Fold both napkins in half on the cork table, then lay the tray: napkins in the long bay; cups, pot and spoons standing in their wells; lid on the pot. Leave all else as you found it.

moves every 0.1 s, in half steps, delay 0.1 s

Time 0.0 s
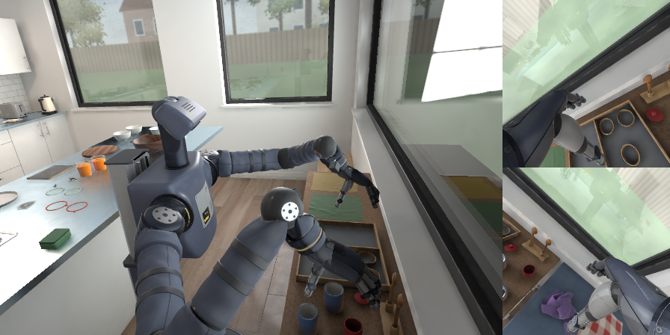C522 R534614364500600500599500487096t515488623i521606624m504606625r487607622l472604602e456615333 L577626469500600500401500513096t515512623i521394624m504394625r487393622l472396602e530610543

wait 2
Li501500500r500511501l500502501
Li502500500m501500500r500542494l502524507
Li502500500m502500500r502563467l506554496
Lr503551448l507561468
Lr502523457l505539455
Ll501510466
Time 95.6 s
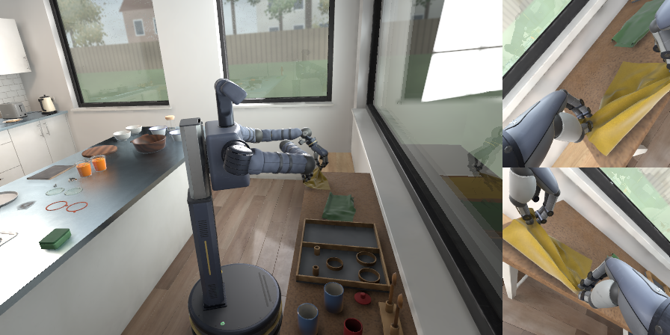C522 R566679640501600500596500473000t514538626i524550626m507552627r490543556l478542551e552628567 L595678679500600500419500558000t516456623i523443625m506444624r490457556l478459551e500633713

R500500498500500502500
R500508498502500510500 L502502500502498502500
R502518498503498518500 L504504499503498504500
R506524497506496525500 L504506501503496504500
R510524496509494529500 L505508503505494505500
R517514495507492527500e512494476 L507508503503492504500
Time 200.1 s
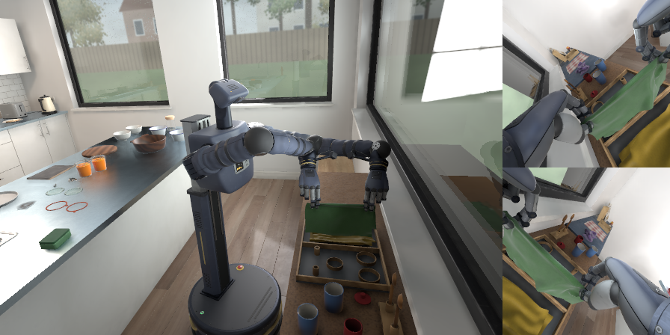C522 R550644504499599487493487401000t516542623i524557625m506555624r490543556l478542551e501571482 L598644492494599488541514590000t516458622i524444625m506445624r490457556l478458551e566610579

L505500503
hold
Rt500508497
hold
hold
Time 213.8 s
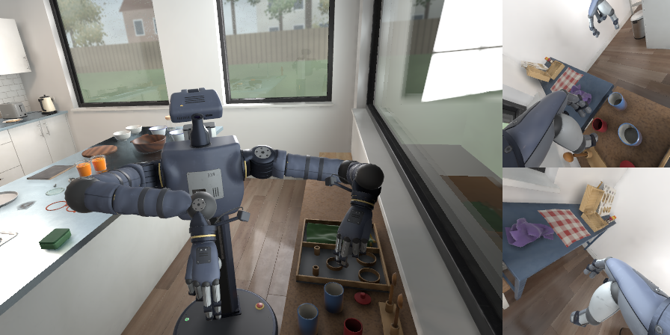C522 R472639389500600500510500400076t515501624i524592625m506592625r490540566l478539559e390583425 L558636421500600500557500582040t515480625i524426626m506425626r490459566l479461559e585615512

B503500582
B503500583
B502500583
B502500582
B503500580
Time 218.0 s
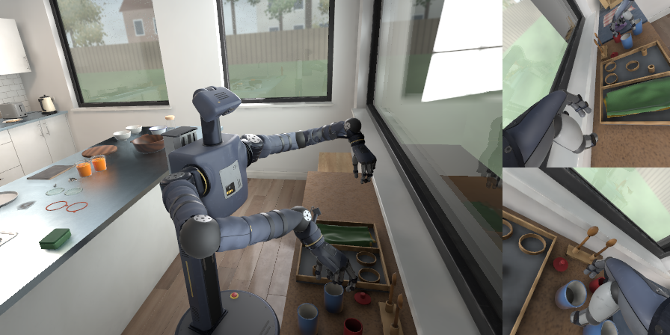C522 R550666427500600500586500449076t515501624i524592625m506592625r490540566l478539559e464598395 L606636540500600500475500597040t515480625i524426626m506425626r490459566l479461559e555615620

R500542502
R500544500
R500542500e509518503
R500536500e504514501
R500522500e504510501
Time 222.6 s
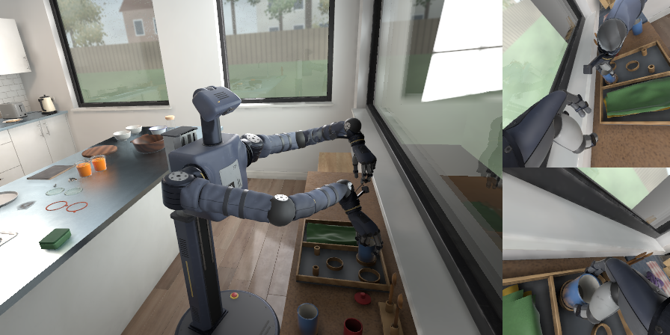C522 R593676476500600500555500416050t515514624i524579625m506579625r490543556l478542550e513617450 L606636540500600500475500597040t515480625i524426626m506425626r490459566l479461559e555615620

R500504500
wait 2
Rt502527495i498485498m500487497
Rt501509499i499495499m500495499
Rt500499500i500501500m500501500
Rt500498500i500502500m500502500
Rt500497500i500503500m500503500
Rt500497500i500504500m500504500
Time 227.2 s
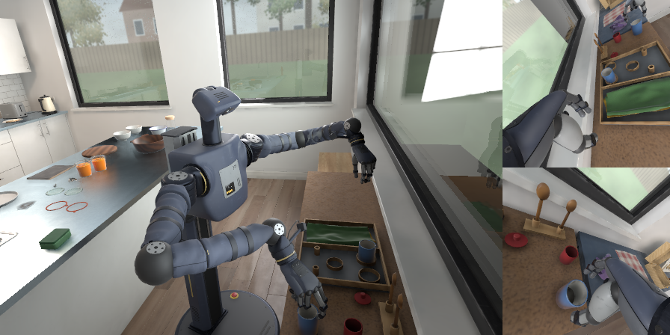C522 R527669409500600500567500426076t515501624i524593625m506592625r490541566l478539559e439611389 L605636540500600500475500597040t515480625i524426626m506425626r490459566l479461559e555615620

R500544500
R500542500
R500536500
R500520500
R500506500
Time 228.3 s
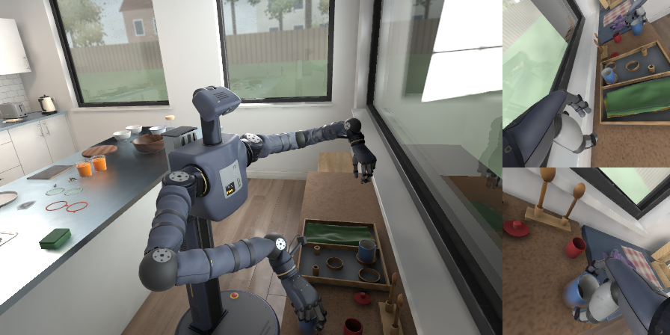C522 R527679409500600500567500426056t515511624i524582625m506582625r490541566l478539559e439615389 L606636540500600500475500597040t515480625i524426626m506425626r490459566l479461559e555615620

Rt500505500i499498500m500498500
Rt501519497i499491499m500493498r500500498l501500498
Rt502531493i499484497m500486496r500500497
Rt503533492i499482497m500484495l501500497
Rt503535491i498480496m500481495r500500497
Rr500500497l500500498
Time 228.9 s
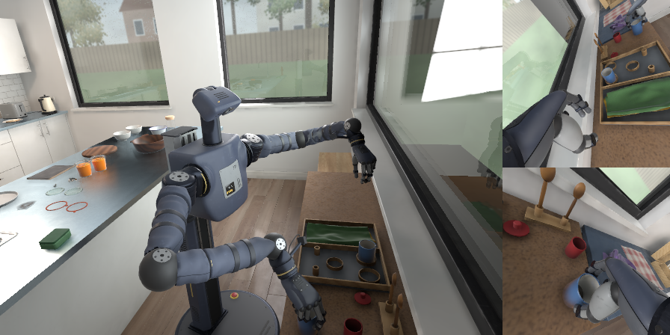C522 R527679409500600500567500426050t515514624i524579625m506580625r490541563l479539557e439615389 L606636540500600500475500597040t515480625i524426626m506425626r490459566l479461559e555615620

Rl500500498
Rr499500497l500501498
R500496500
R500474500i498481497r500501497l500501498
R505450503
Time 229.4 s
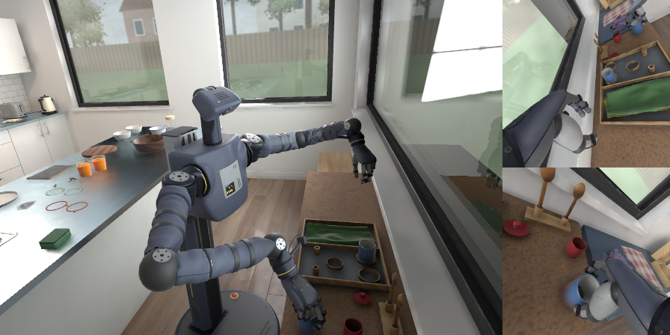C522 R527679409500600500567500426050t515514625i524579625m506579625r490541559l479540554e439615389 L606636540500600500475500597040t515480625i524426626m506425626r490459566l479461559e555615620

R521436517e526470500
R540438532r500501498l500501498
R563460546
R577484558500502502500
R579496562
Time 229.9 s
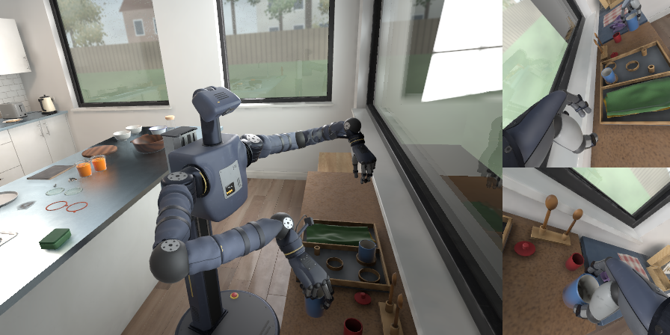C522 R535666415500600500567500426050t515514625i524579625m506579625r490542556l478542551e449610390 L605636540500600500475500597040t515480625i524426626m506425626r490459566l479461559e555615620

R579498562
R579500562e596500542
R579500562500502498500e591498547
R579498562e586500552
R579498562
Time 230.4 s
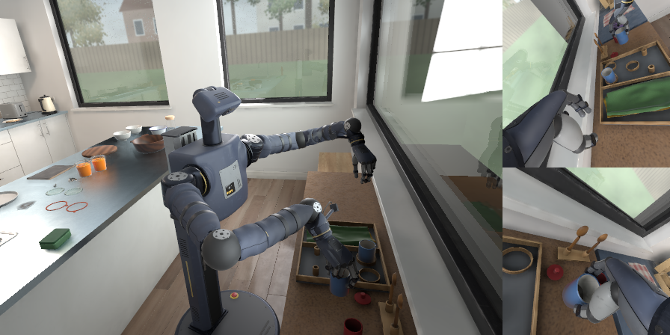C522 R557665431500600500566500425050t515514625i524579625m506579625r490542556l478542551e477611401 L606636540500600500475500597040t515480625i524426626m506425626r490459566l479461559e555615620

R579498562
R579498562500502500500
R579504560
R574510556e562504577
R553522540e540506556
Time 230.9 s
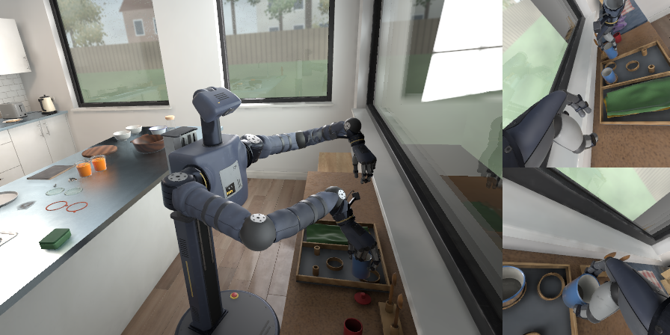C522 R579666448499600500565501424050t515514625i524579625m506579625r490542556l478542551e498613419 L606636540500600500475500597040t515480625i524426626m506425626r490459566l479461559e555616620

R528532522
R509524507
hold
R500500498
hold
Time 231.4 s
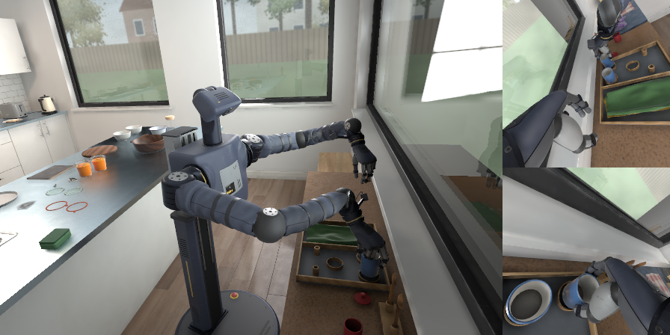C522 R587671454499600500565501424050t515514625i524579625m506579625r490542556l478542551e504615428 L606636540500600500475500597040t515480625i524426626m506425626r490459566l479461559e555615620

R500502500
R500512498
R500524498
R500530500
R500528500
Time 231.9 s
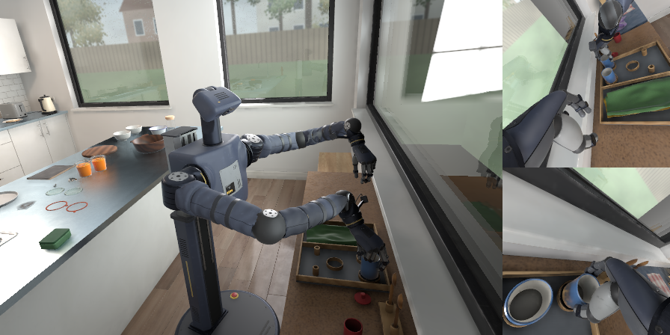C522 R587674454499600500565500424050t515514625i524579625m506579625r490542556l478542551e504617428 L606636540500600500475500597040t515480625i524426626m506425626r490459566l479461559e555615620

R500516500t504535490m499482495r499501500
hold
hold
hold
R500502500t502518497i499490499m500491498
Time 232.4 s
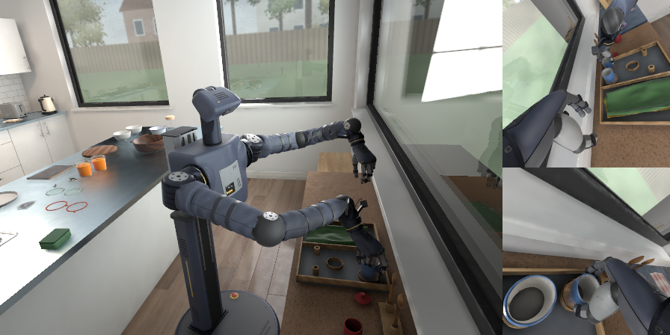C522 R587677454500600500565500424050t515514624i524579625m506579625r490543556l478542551e504619428 L605636540500600500475500597040t515480625i524426626m506425626r490459566l479461559e555615620

Rt499500500i501500500m501500500
Rt500499500i500502500m500502500
Rt500498500i500503500m500503500
Rt500497500i500504500m500504500
Rt500492500i500507500m500507500r500499502l500499501
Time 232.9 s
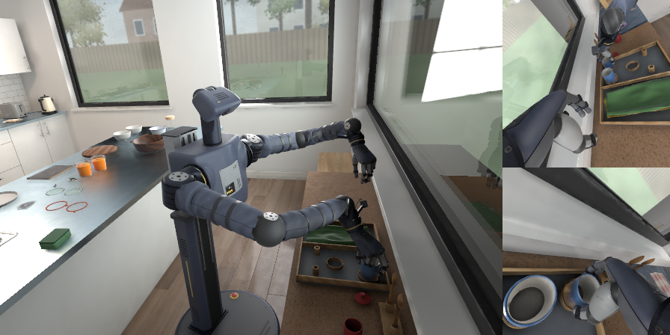C522 R587678454500600500565500424055t515511624i525581625m506581625r490543556l478542551e504619428 L606636540500600500475500597040t515480625i524426626m506425626r490459566l479461559e555615620

Rt500492500i499507500m500508500r500499504l501497503
Rt500495500m500505500r501497505l500499504
Rt500499500r500499506l500499503
Rr500500504l500501504
Rr500500504l501499504
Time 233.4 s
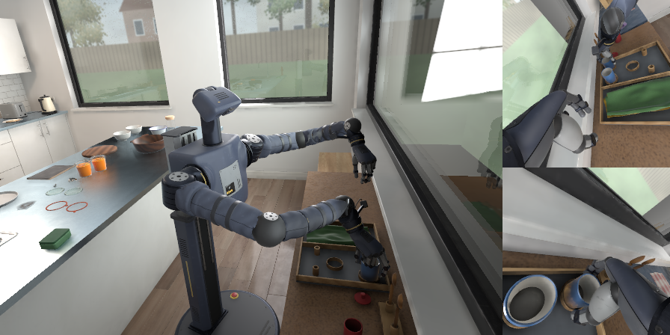C522 R587678454499600500565500424071t515503624i524589626m506589625r490540561l478540555e504619428 L606636540500600500475500597040t515480625i524426626m506425626r490459566l479461559e555615620

Rr500500502l501499504
Rr500500502
Rr500500501
hold
R500484500
R500456500
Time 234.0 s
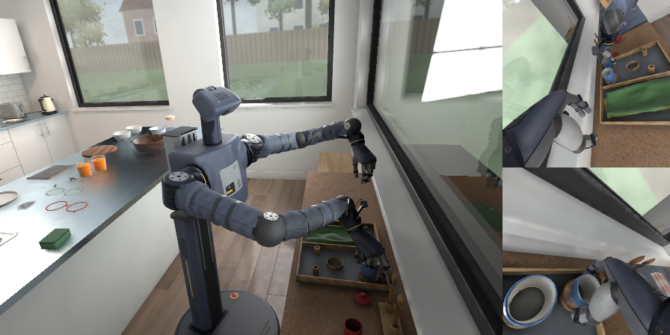C522 R587678454499600500565500424070t515504624i524589626m506589625r490540566l479539559e504619428 L606636540500600500475500597040t515480625i524426626m506425626r490459566l479461559e555615620

R498428498e500456490
R495408495
R486406476t500504500i500499500m500498500
R471422450500498500500t500511500i500495500m500495500r500500498l500501499
R457450426500496500500t500505500i500498500m500498500r499500500l500501500
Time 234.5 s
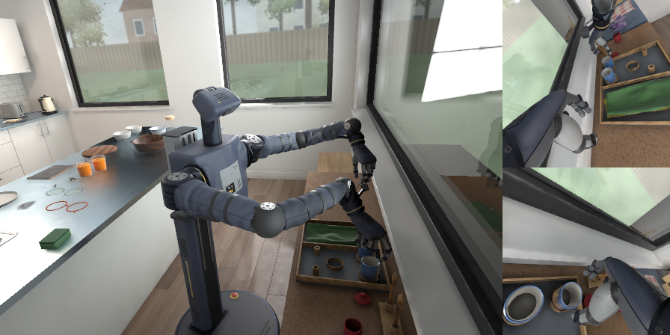C522 R586659452500600500565500424069t515504624i524589626m506589625r490540566l479539559e502609425 L606636540500600500475500597040t515480625i524426626m506425626r490459566l479461559e555616620

R450476411500494500500t500498500r500500501e437486426
R447494405500494500500t500495500l500500501e429492427
R446500408500494500500i500501500e424498432
R444502408500494502500
R446500408500494502500
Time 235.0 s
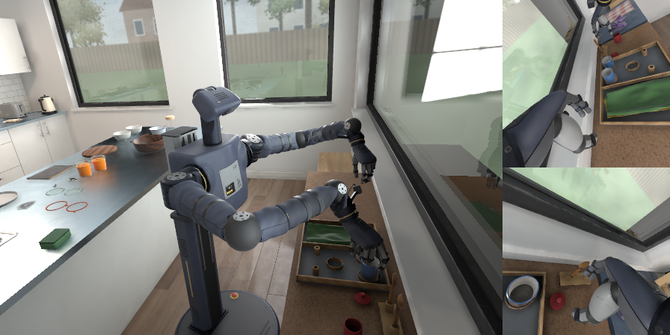C522 R571652426500600500569499428065t515507624i524587626m506587625r490540566l478539560e481606403 L606636540500600500475500597040t515480625i524426626m506425626r490459566l479461559e555616620

R447502405500494500500
R445506406500494500500e416502457
R452528419500494500500e430508469
R463558439e444524479
R478576463500498500500e466534490
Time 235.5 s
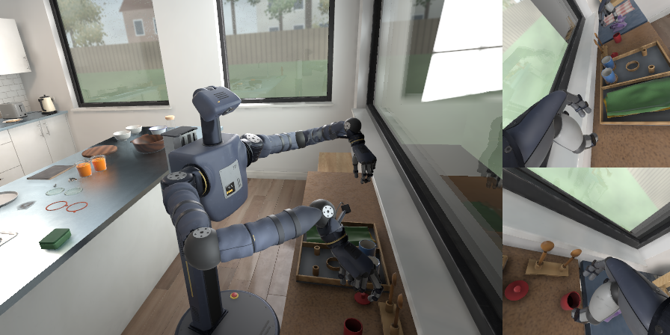C522 R558654404500600500573500431065t515506624i524587626m506587625r490540566l478539560e464607394 L605636540500600500475500597040t515480625i524426626m506425626r490459566l479461559e555615620

R491574483e488532498
R499552496e496520501
R500524502
hold
hold
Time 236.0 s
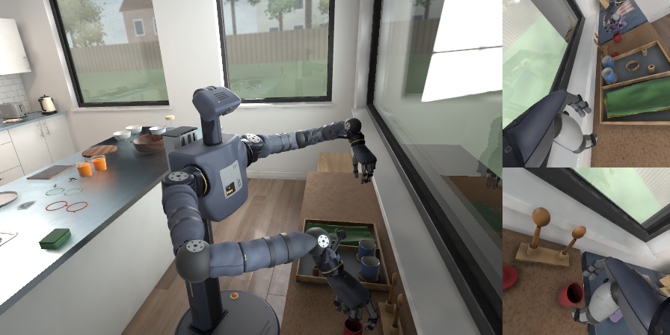C522 R556670399500600500573500432065t515506624i524587626m506587625r490540566l478539560e459614393 L606636540500600500475500597040t515480625i524426626m506425626r490459566l479461559e555615620

hold
hold
hold
R502498500
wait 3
R500516500
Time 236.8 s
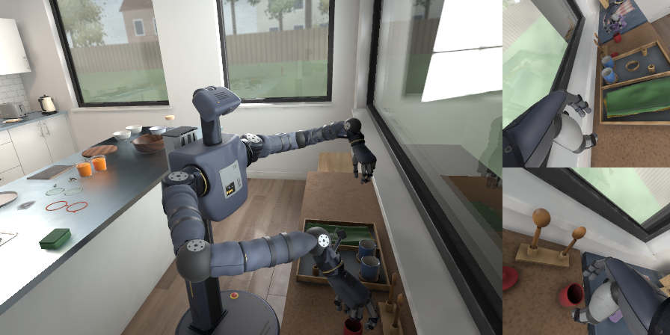C522 R556669399500600500573500432065t515506624i524587626m506587625r490540566l478539560e460614393 L606636540500600500475500597040t515480625i524426626m506425626r490459566l479461559e555615620

R498532500
R498542502
R500546500
R500544500
R500538500
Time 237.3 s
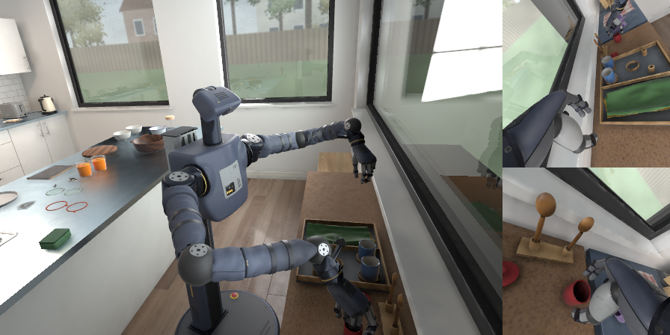C522 R556678399500600500573500432065t515506624i524587626m506587625r490540566l478539560e460617394 L606636540500600500475500597040t515480625i524426626m506425626r490459566l479461559e555615620

R500522500
hold
hold
Rt500504500i500496500m500496500
Rt500512500i500489500m500488500
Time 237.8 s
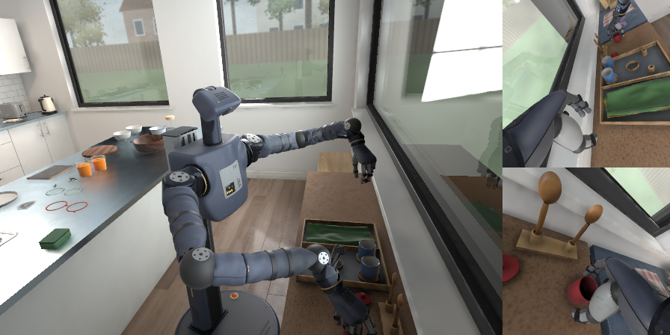C522 R556683399500600500573500432065t515506624i524587626m506587625r490540566l478539560e460620394 L606636540500600500475500597040t515480625i524426626m506425626r490459566l479461559e555615620

Rt500512500i500489500m500488500
Rt500511500i500488500m500488500
Rt500510500i500495500m500495500
Rt500504499m500498499
Rt501517496i499492498m500493497r500500497l501500498
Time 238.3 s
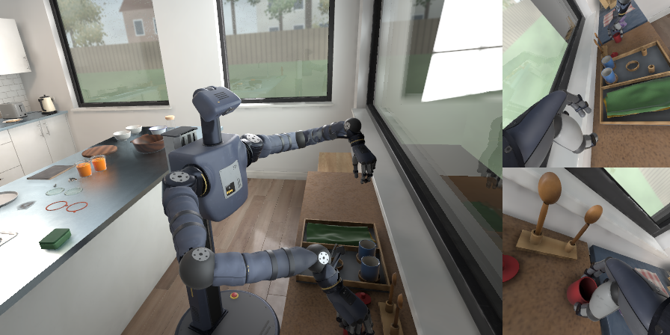C522 R556683399500600500573500432042t515517625i524575626m506574626r490540566l478539560e460620394 L606636540500600500475500597040t515480625i524426626m506425626r490459566l479461559e555615620

Rt503529492i498485496m500486495
Rt503533490i498483496m500485495r500500497l501500497
Rt503534490i498481496m500482495r500500497
Rr500500497l500500498
Rr500500497l500500498
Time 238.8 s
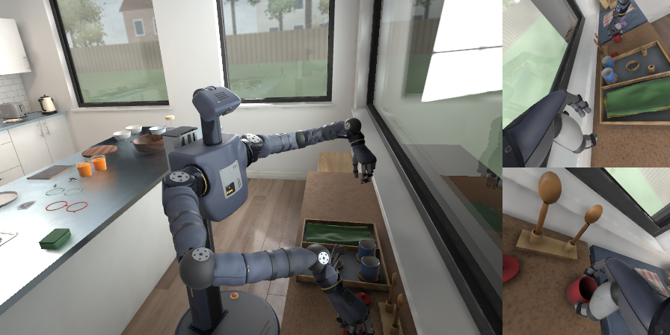C522 R556683399500600500573500432040t515519624i524574625m506573625r490540562l479539557e460620394 L606636540500600500475500597040t515480625i524426626m506425626r490459566l479461559e555615620

Rt503534489m499484494r500500497l500500498
R500494500
R500470500r500501497l500501498e499480496
R499444506
R502434534500496500500
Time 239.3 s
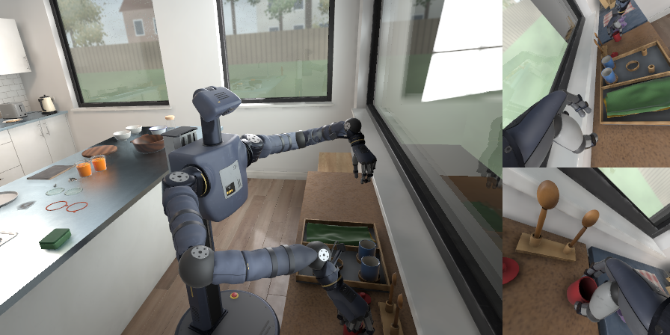C522 R556679399500600500573499432040t515519624i524574626m505573625r490541558l479540553e460618394 L606636540500600500475500597040t515480625i524426626m506425626r490459566l479461559e555615620

R505442566500490500500r499501499l500501498
R510464594500488500500
R510488606500486502500e541494515
R511498610502486502500r500501499e548496520
R511500610502486500500
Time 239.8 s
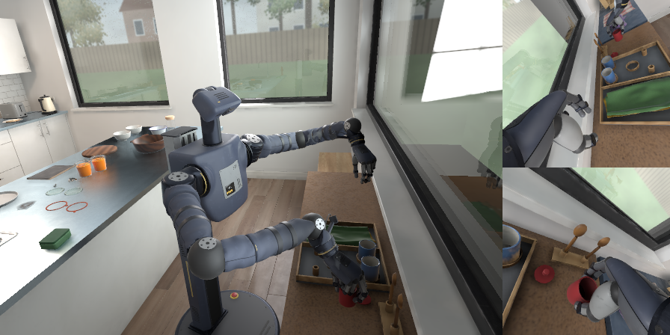C522 R558669421500600500580500440040t515519624i524574626m505573625r490542557l478541551e466614395 L606636540500600500475500597040t515480625i524426626m506425626r490459566l479461559e555615620

R511500612500484500500
R511500612500484500500
R511500610500486500500e559504539
R511500610502486500500e558502541
R509502610502486500500e559506547
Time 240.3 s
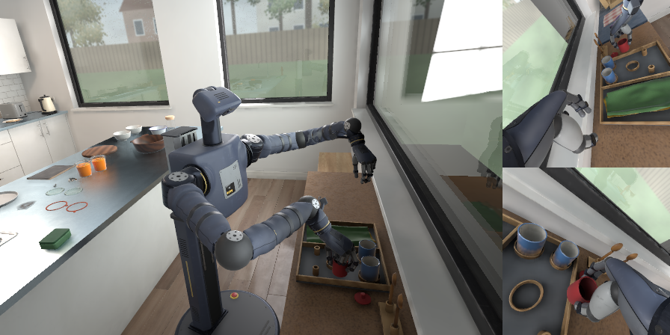C522 R561669451500600500587500451040t515519624i524574626m505573625r490542556l478541551e481616404 L606636540500600500475500597040t515480625i524426626m506425626r490459566l479461559e555616620

R508508606500486500500e557510551
R507522576500490500500
R503534544500494500500
R501526518
R501508504502498500500
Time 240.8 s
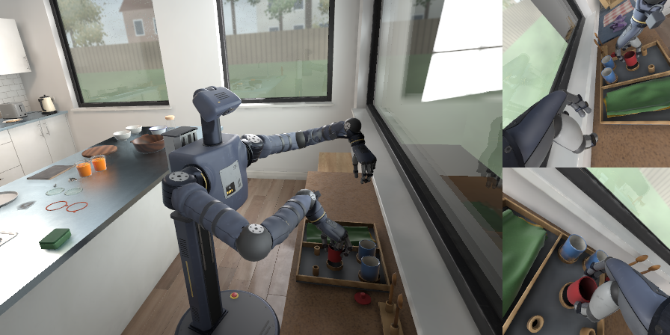C522 R563674472500600500591500459040t515519624i524574626m505573625r490542556l478541551e493619415 L606636540500600500475500597040t515480625i524426626m506425626r490459566l479461559e555616620

hold
R498500500500500500500
hold
R500502498
R501512496
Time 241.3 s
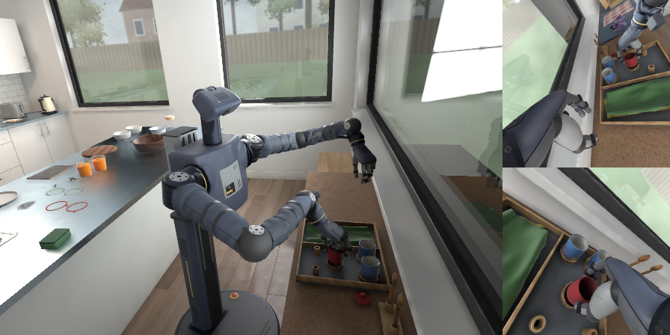C522 R563675472500600500591500460040t515519624i524574626m505573625r490542556l478541551e493620415 L606636540500600500475500597040t515480625i524426626m506425626r490459566l479461559e555616620

R501524496
R500528498
R500526498
R500516500
hold
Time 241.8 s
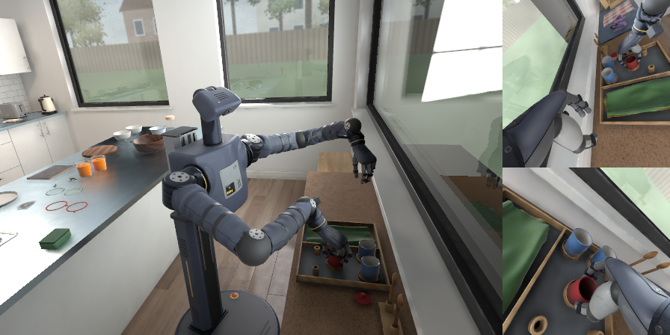C522 R563681471500600500592500460040t515519624i524574626m505573625r490542556l478541551e492623415 L606636540500600500475500597040t515480625i524426626m506425626r490459566l479461559e555616620

hold
Rt501518496i499491498m500492498
Rt500499500i500499500m500499500
Rt500499500i500502500m500501500
Rt500498500i500503500m500503500
Rt500498500i500504500m500504500
Rt500493500i500507500m500508500r500499502l500499501
